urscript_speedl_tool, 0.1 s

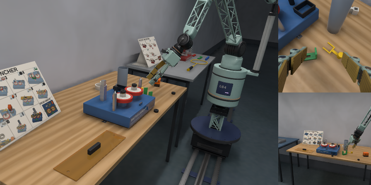R 126 457 1472, -59 81 -5, -11 -2 99, 104. Base. Camera 570, 3 36 93, 100 -9 0

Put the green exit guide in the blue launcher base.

speedl(in_tool([-0.010, -0.108, 0.010, 0.34, 0.14, -0.53]), a=5)
rq_move(104)
set_base([0.000, 0.000, 0.00])
